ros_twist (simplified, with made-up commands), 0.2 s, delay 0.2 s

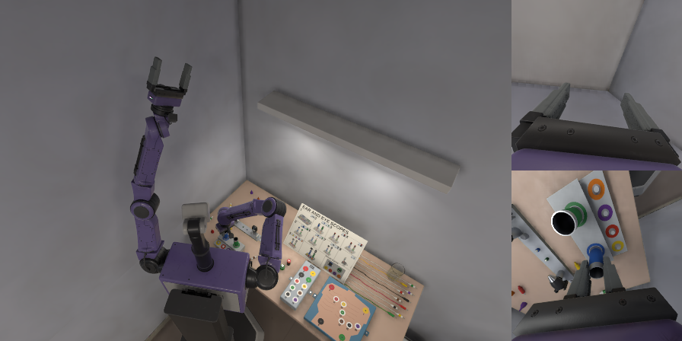R 423 42 91, 10 11 -99, -72 69 0, 25. L 340 89 1160, 36 -32 87, 69 -54 -48, 94. Base. Camera -432 -293 1577, 67 12 -73, 16 -99 -1

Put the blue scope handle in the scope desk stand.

right_twist: {linear: {x: 0.000, y: 0.000, z: 0.000}, angular: {x: -0.01, y: 0.00, z: 0.00}}
right_gripper: {position: 0.043}
left_twist: {linear: {x: 0.000, y: 0.000, z: 0.000}, angular: {x: 0.00, y: 0.00, z: 0.00}}
left_gripper: {position: 0.094}
cmd_vel: {linear: {x: 0.000, y: 0.000}, angular: {z: 0.00}}
